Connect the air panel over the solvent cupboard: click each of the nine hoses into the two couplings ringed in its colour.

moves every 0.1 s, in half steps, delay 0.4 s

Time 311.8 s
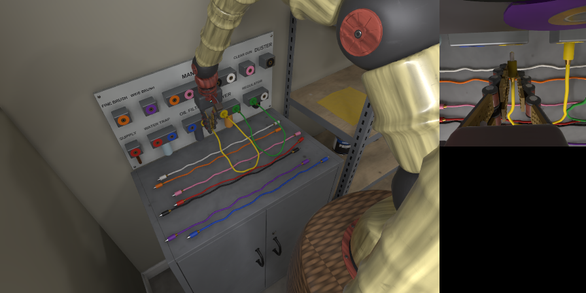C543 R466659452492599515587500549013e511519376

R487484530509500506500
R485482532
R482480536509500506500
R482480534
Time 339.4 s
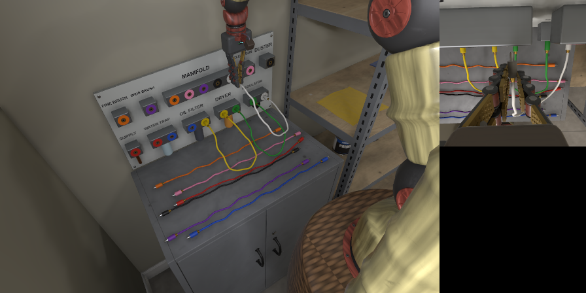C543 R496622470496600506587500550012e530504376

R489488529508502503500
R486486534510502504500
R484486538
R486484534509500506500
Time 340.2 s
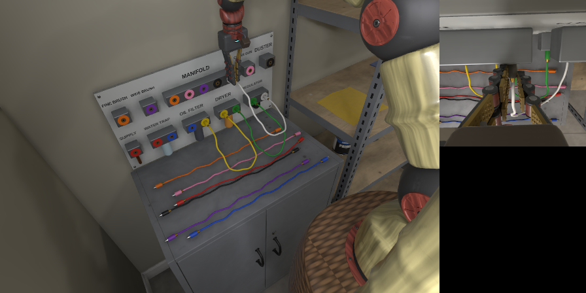C543 R493622474496600506587501550012e528510381

R504494499504502501500
R507496493502502500500
R508496491
hold
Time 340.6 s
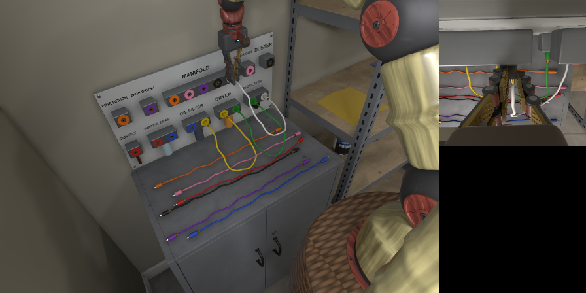C543 R493622474495600506586501550012e529509381

hold
R505496497500500500511
R504496499
R502496500
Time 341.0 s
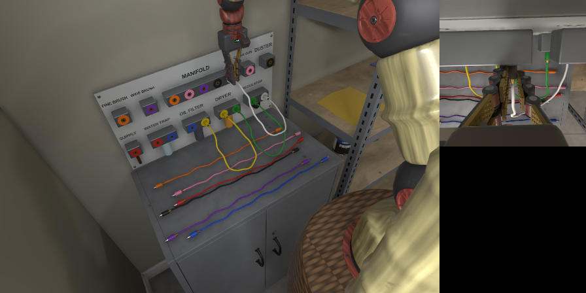C543 R493622474495600507587501550012e529507379

hold
hold
R504496499
R505492497
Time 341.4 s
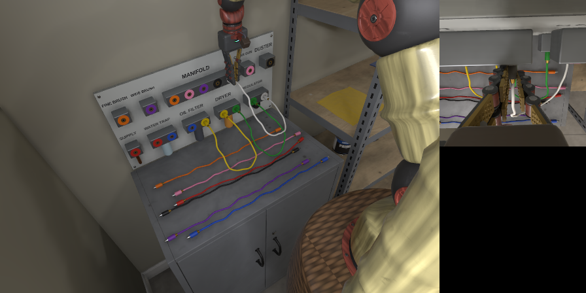C543 R493622474495600507587501550012e529507379

R505484493
R508470487
R509460483
R504468478500496500500
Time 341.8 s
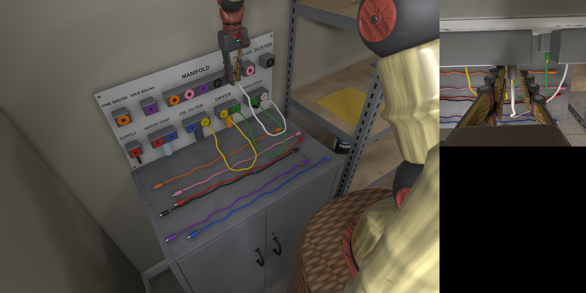C543 R493622474495600507587501550023e529507379

R497486471498492500500
R486500453498484500500
R476504437500478502500
R469512418502472502500
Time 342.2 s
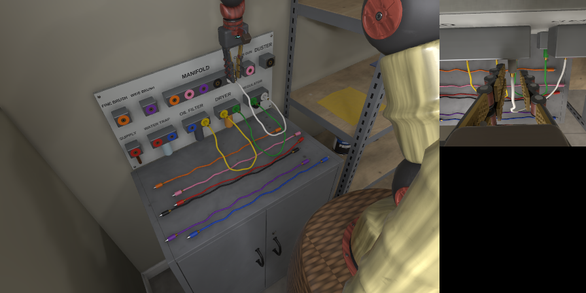C543 R494617472495600507587501550023e530504376

R467522407502466502500
R465534405500464502500
R466542409498466502500
R466546411497466504500
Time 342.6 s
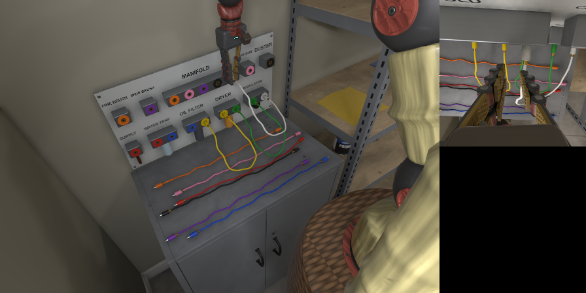C543 R490617462494600506579501561023e529497368

R468548412497466504500
R468546412499466504500
R468546410500466502500
R469544408500464502500
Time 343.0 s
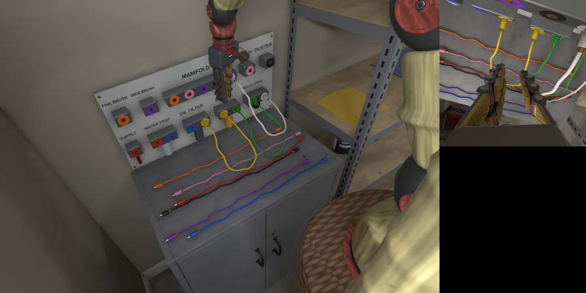C543 R482625442492600505562501579023e526494361

R467546407497464504500
R466544411497466504500
R468546412497466504500
R468546412497466504500
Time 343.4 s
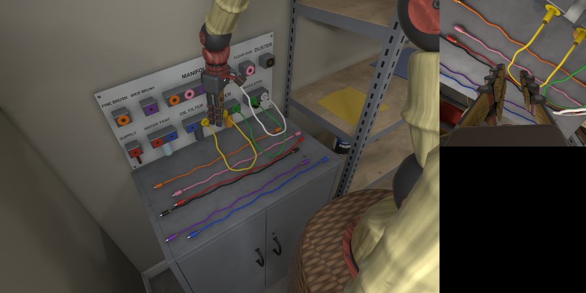C543 R475634426489599503543502590023e523494357

R468546410497466504500
R468546410500466502500
R468546410500466502500
R466546409497466504500
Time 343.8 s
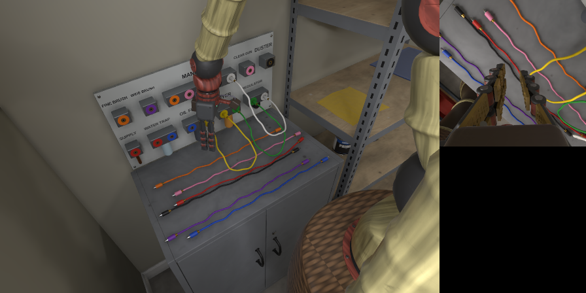C543 R466646405487599499515503599023e516497352

R468546410497464504500
R468546412497464504500
R468546412497466504500
R469546416498470502500
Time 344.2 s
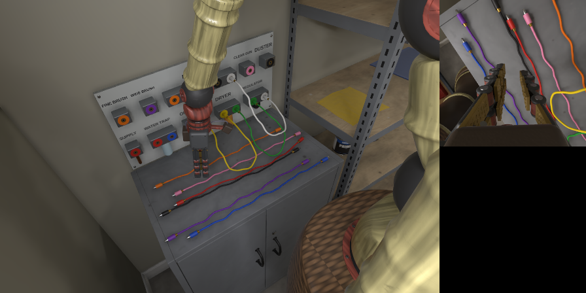C543 R459657386488599495490503599023e508501347

R472548424498472502500
R477546441498478502500
R485542459497484504500
R492530476
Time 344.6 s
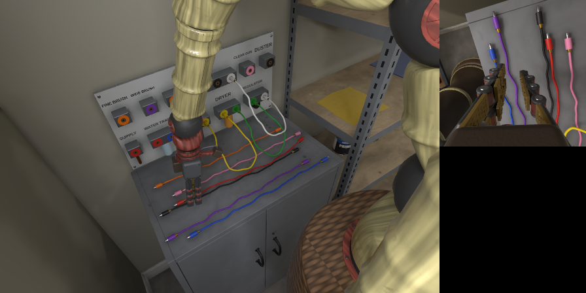C543 R451667367488599491465505594023e499507342

R498518489
R502506498
hold
R502496498500500500500
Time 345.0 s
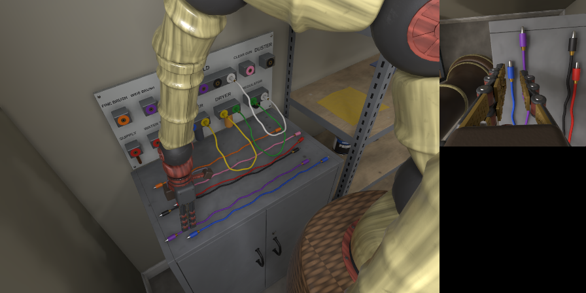C543 R446678356489599488452505587023e492515339

Re484502512
hold
hold
R512506504
